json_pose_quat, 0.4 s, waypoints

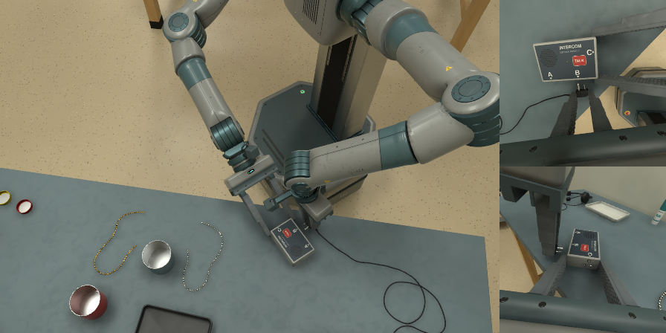R 505 472 22, -4 88 -47, 100 4 0, 65. L 430 509 28, -13 11 -99, 8 -99 -12, 23. Camera 751 792 1089, -22 -41 -88, -86 51 -2
{"right": {"position": [0.505, 0.472, 0.022], "rotation": [0.372, -0.594, -0.619, -0.354], "gripper": 0.065}, "left": {"position": [0.430, 0.509, 0.028], "rotation": [0.058, -0.995, -0.045, 0.064], "gripper": 0.023}}

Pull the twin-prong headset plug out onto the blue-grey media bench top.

{"right": {"rotation": [0.371, -0.593, -0.619, -0.356], "gripper": 0.054}, "left": {"position": [0.427, 0.525, 0.027], "rotation": [0.061, -0.996, -0.036, 0.055], "gripper": 0.000}}
